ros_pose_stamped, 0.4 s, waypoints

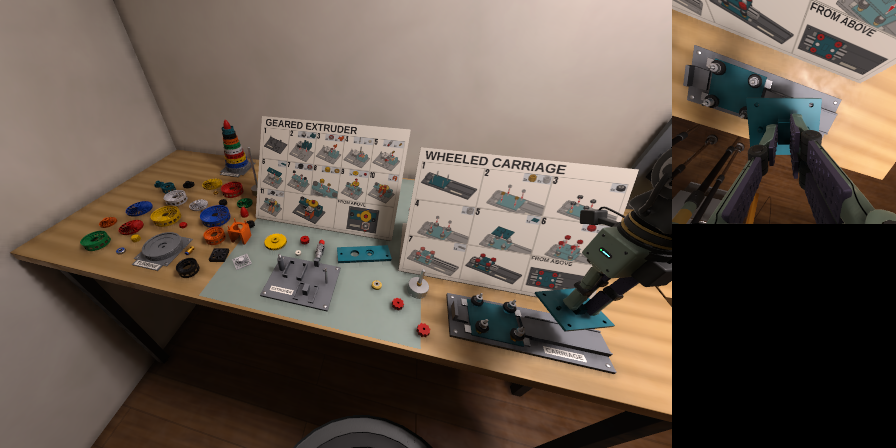R 588 -327 131, 0 -1 -100, 33 -94 1, 13. Base. Camera 238 21 522, 73 18 -65, 24 -97 0
pose: {position: {x: 0.5877, y: -0.3266, z: 0.1312}, orientation: {x: 0.986, y: 0.169, z: -0.002, w: 0.005}}
gripper: {position: 0.0133}
base: {forward: 0.0000, left: 0.0000, turn_left: 0.000}

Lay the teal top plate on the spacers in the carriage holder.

pose: {position: {x: 0.5779, y: -0.2356, z: 0.1042}, orientation: {x: 1.000, y: 0.008, z: 0.000, w: 0.001}}
gripper: {position: 0.0078}
base: {forward: 0.0000, left: 0.0001, turn_left: 0.000}
